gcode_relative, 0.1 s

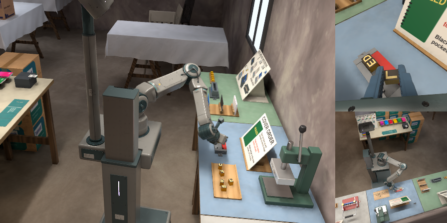R 224 -465 82, 68 -43 -60, -53 -85 1, 23. Base. Camera -1305 -346 1107, 86 11 -50, 16 -99 6

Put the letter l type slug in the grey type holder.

G91 G1 X7.1 Y2.3 Z-1.1 A0.1 B-0.3 C6.5 S12.0
